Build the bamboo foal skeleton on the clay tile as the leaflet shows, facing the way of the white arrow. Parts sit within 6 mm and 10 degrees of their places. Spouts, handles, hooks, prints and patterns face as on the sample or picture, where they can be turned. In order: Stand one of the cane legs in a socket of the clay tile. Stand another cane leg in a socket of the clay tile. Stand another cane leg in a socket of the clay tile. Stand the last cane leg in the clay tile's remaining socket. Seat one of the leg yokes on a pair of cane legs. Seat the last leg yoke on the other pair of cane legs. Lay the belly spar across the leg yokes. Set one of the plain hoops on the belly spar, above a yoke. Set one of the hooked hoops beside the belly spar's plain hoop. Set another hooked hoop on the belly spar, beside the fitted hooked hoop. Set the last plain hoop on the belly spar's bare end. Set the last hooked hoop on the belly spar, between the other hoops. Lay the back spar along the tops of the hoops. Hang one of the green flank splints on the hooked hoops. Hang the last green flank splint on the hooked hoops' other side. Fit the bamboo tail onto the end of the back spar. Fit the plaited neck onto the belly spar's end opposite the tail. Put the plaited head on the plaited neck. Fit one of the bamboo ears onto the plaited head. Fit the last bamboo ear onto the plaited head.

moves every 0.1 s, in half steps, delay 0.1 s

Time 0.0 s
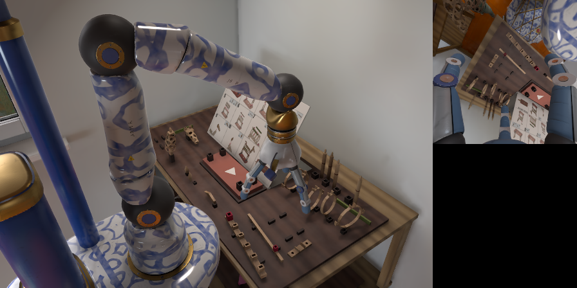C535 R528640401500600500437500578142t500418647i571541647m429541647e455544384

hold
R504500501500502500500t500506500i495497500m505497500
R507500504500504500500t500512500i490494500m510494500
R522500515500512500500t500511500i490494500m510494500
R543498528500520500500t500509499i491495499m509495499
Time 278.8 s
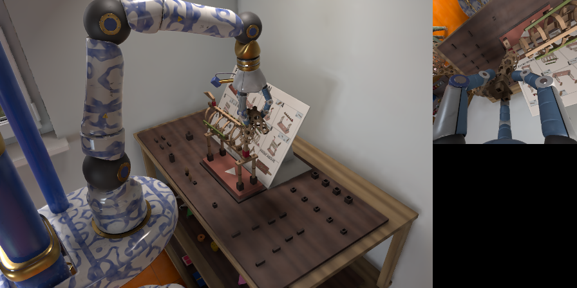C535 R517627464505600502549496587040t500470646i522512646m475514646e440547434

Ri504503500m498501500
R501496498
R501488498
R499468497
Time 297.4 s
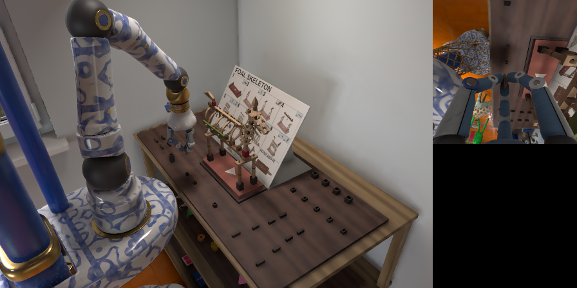C535 R464665486501600500600499509009t500488646i512506646m489506646e428547439

R528406486497494501500
R547408477500492500500
R564412470502488501500
R572420466502484501500
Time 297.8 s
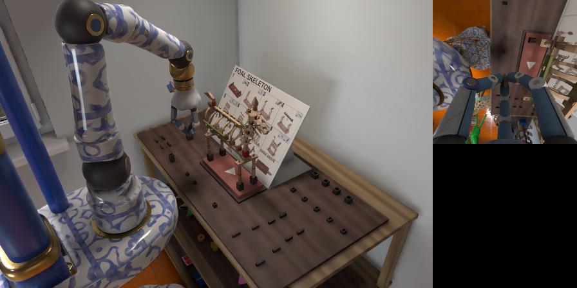C535 R471645483501600501599499513009t500488646i512506646m489506646e430544424

R576424465500482500500
R579424462500480500500i490497496
R579424462502480501500
R578426464502480501500
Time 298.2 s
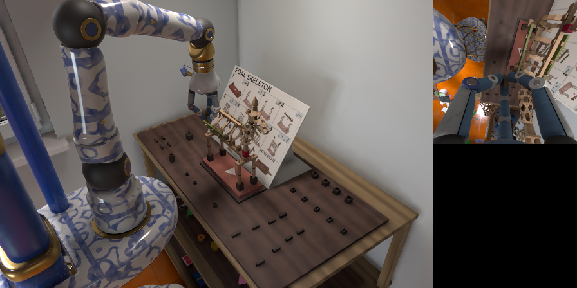C535 R487629475500600502597500526009t500488646i512506646m489506646e431544419

R578428464503480499500m511497495
R581430463503480499500
R582436461501480498500
R576452465501482498500
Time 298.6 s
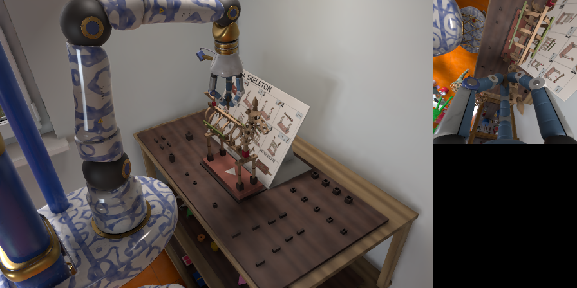C535 R504614467499600504592499539009t500488645i512506647m489507646e433544423

R565472472501486498500e527512555
R544494480500492500500
R524506491500496500500
R509508497
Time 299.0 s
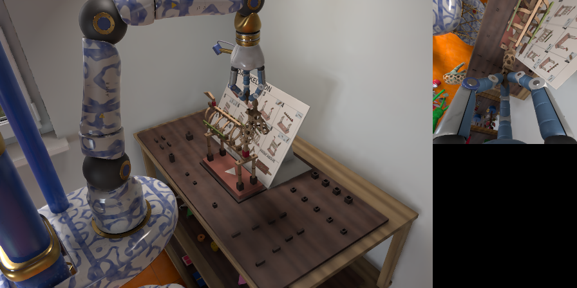C535 R515609462499600504588499547009t500488645i512506647m489507646e438546433

hold
R500502500
hold
R500500500501500498500t500504498i489496494
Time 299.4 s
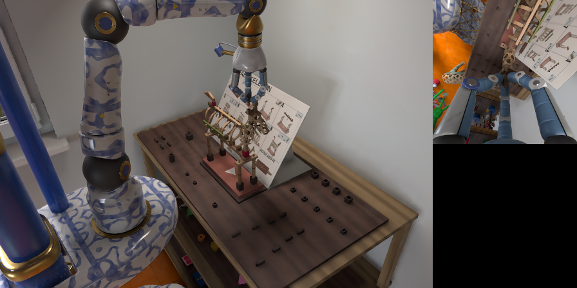C535 R516610462499600504588499547009t500488645i512506647m489507646e439547434

hold
hold
hold
hold
R500502500501502498500
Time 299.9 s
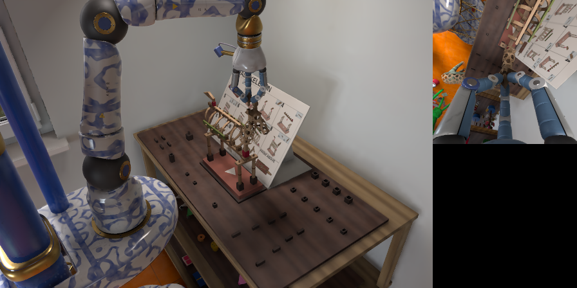C535 R516610462500600504588498547009t500488645i512506646m489507646e438546433

R498506499
R498508499503504497500
R498510499503504497500
R501510498
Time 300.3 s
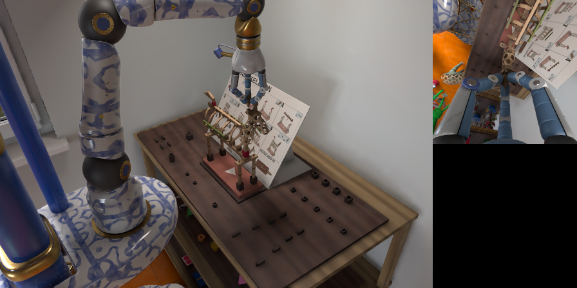C535 R516611462501600505589497546009t500488645i512506646m489507646e438546432

R500510500
R500510500
R500508500
R500506500
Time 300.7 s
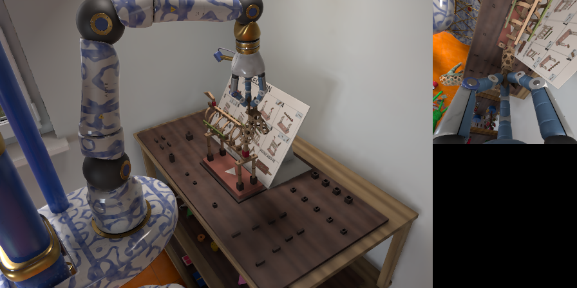C535 R516614462502600506589495545009t500488645i512506646m489507646e437546431

R500504500
hold
hold
Ri489497495
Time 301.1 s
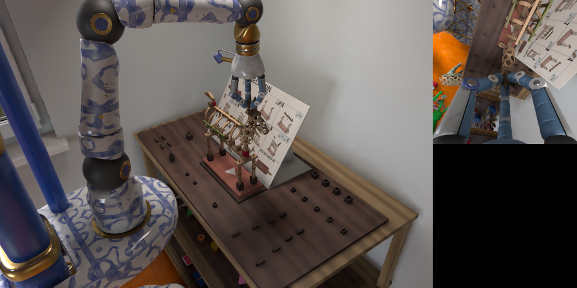C535 R516614462502600506589495545009t500488645i512506646m489507646e437546431

hold
Rt500507497i485495492m515494492
R500502500i484495492
R500504500t500508497
R500504500m516494492
R500504500i484494491
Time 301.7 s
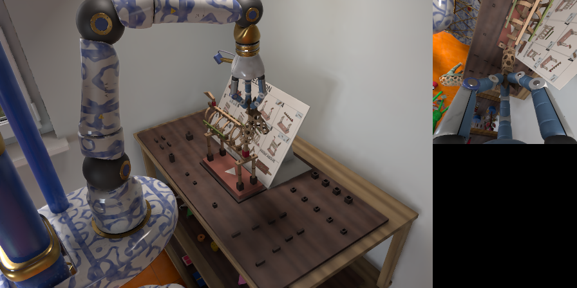C535 R516615462502600506589495545009t500489646i511507646m489507646e437546431

R500504500t500507496
R500504500
R500506500
hold
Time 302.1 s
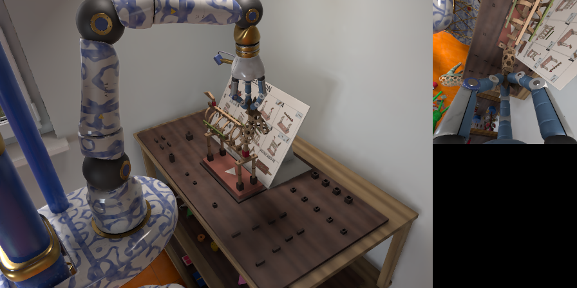C535 R516616462502600506589495545008t500490645i511507646m489507647e437546431

hold
R499502502500500500500
R498498506
R498498508
R496498505
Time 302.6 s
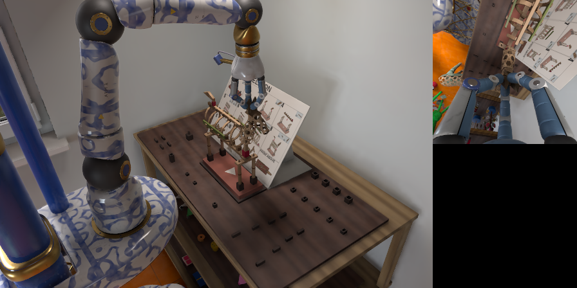C535 R516616462502600506589495545008t500490645i511507646m489507647e437546431

hold
R499500502
Rt500506497i484495492m516494491
hold
hold
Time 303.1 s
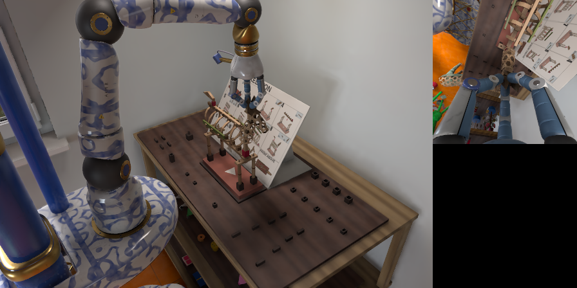C535 R515615463502600506589495545008t500489645i511507646m489507647e437546431

R500502500t500508496i481493489m519493489
R500504500i480493489m520492489
R501506498
Rm519493489
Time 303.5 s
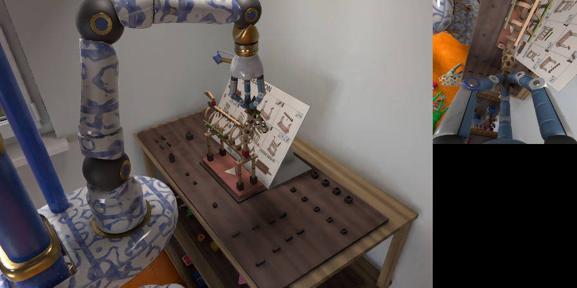C535 R515615463502600506589495545008t500490645i511507646m489507646e437546431

R500506500
hold
hold
R501502498
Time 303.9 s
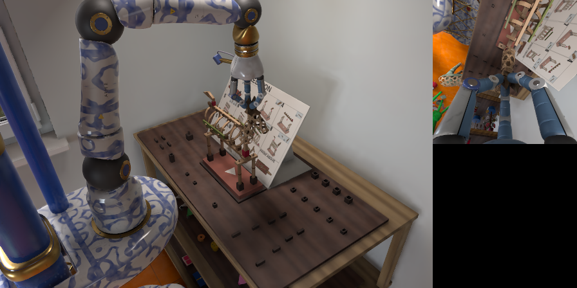C535 R515616463503600506589495545008t500490645i511507646m489507646e437546431

R501500498t500506497i485495492m515495492
R503500499t500502499i495498498m505498498
R500498500t500499500i501500500m499500500
R500498500t500499500i501501500m499501500
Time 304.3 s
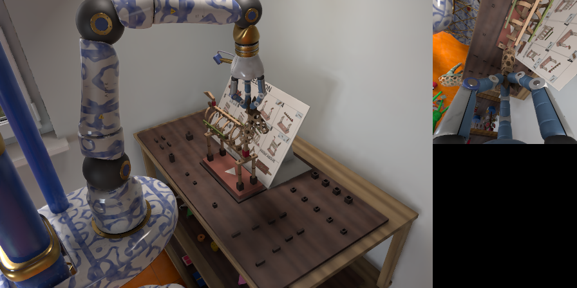C535 R515615463502600506589495545010t500489645i512507647m488507647e437546431

Rt500498500i501501500m499501500
hold
hold
Rm500501499
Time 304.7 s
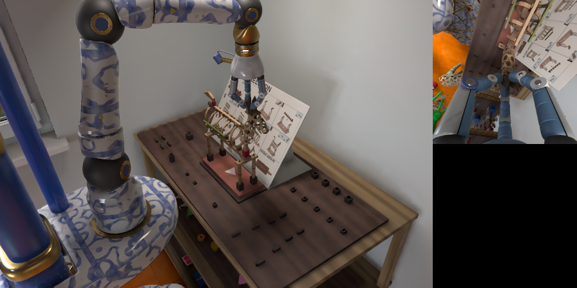C535 R515615463502600506589495545014t500487645i514508647m487508647e437546431

hold
hold
Ri500500499
hold
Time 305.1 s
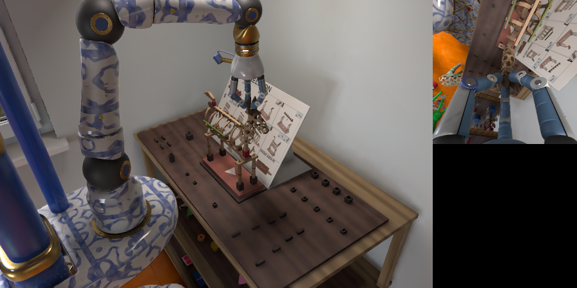C535 R515615463502600506589495545014t500487645i514508647m486509646e437546431

hold
hold
R501494498
R501486498
R499466497500496500500
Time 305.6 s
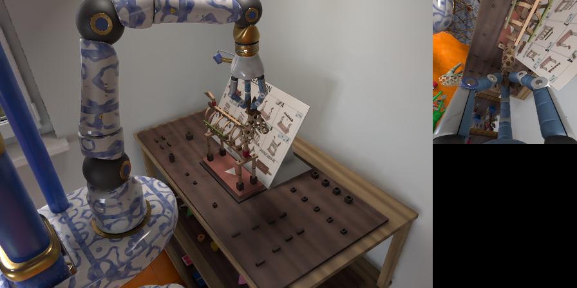C535 R515615463502600506589495545014t500487645i514508646m486509646e437546431

R495444494498490499500t500499500m499500500
R487422489499478497500t500497501i501501501
R480410485499468497500t500495501i503502501m497501501
R467414477496462499500t500489501i508505501m492504501
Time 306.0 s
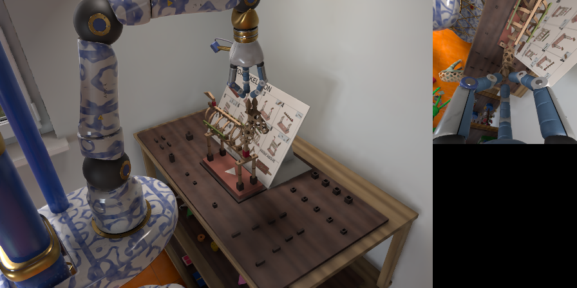C535 R514604462503600506585495552015t500486645i514508646m486509646e436545428

R459430470496462501500t500485500i512507500m488506500
R449454463496462501500t500486500i512507500m488507500
R446476458496460501500
R447492460496460501500
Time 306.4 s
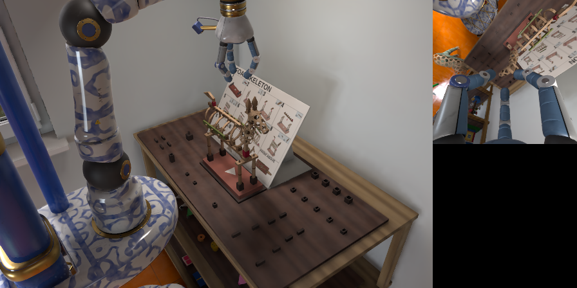C535 R506589456503600504568495573041t500471646i524514647m476514646e433544418

R454498467496460501500m498501500
R462500473496462501500e491506441
R474500481497464501500
R485500489497474501500
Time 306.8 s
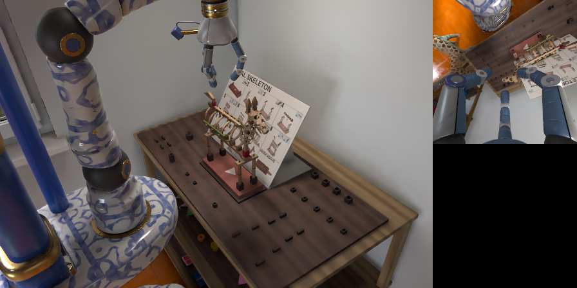C535 R496587448502600502544497590050t500467646i528517647m472517647e429544403

R493500496497484501500
R498500499
hold
R501500498500500500500
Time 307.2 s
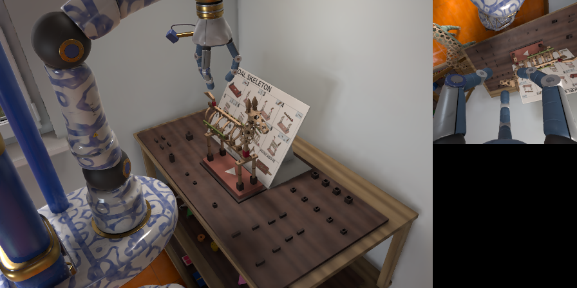C535 R494587447502600501531499595050t500467646i529517647m471517647e429545400

hold
hold
hold
hold
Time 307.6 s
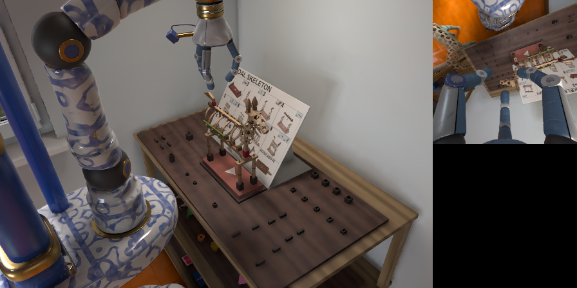C535 R494588447502600501531499595050t500467646i529517647m471517647e429545399

hold
hold
hold
hold
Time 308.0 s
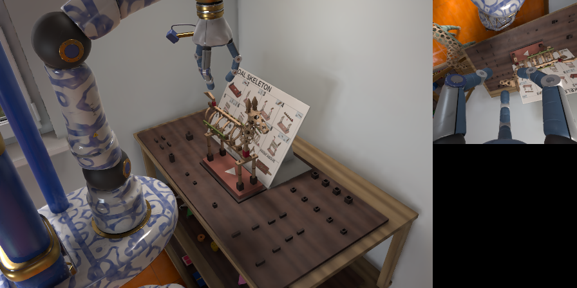C535 R494588447502600501531499595050t500467646i529517647m471517647e429545399

done
